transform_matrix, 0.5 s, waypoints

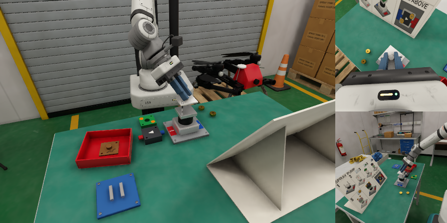R 535 67 144, 39 52 -76, 81 -59 1, 16. Camera 1066 -76 445, -82 13 -55, 17 99 -3
matrix: 0.449 0.805 0.388 0.535 0.615 -0.593 0.519 0.067 0.648 0.005 -0.762 0.144; gripper: 0.016

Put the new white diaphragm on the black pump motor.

matrix: 0.449 0.805 0.388 0.534 0.615 -0.594 0.519 0.066 0.648 0.005 -0.762 0.131; gripper: 0.008
